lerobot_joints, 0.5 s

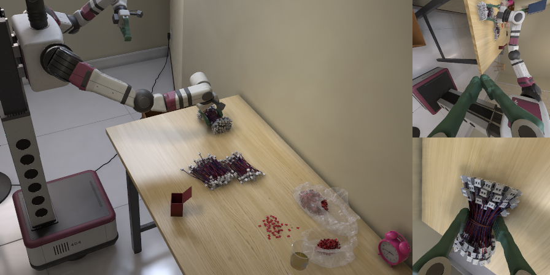R joints 49 31 45 -149 76 77, 631 -305 37, 37 3 -93, -92 -8 -37, 48. L joints 33 47 105 115 -96 52, 438 178 212, -11 -87 -49, 9 -50 86, 0. Torso joints 661. Camera -149 -1597 1153, 39 67 -63, 88 -46 6
{"right_j1.pos": 48.9, "right_j2.pos": 31.0, "right_j3.pos": 45.3, "right_j4.pos": -148.8, "right_j5.pos": 76.2, "right_j6.pos": 76.8, "right_grip.pos": 48, "left_j1.pos": 33.1, "left_j2.pos": 47.1, "left_j3.pos": 105.1, "left_j4.pos": 115.3, "left_j5.pos": -95.7, "left_j6.pos": 52.1, "left_grip.pos": 0, "t1.pos": 661.1}

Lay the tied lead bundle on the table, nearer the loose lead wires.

{"right_j1.pos": 40.2, "right_j2.pos": 36.8, "right_j3.pos": 68.6, "right_j4.pos": -143.5, "right_j5.pos": 89.0, "right_j6.pos": 84.3, "right_grip.pos": 43, "left_j1.pos": 33.1, "left_j2.pos": 47.2, "left_j3.pos": 105.4, "left_j4.pos": 115.3, "left_j5.pos": -95.6, "left_j6.pos": 52.2, "left_grip.pos": 0, "t1.pos": 661.1}
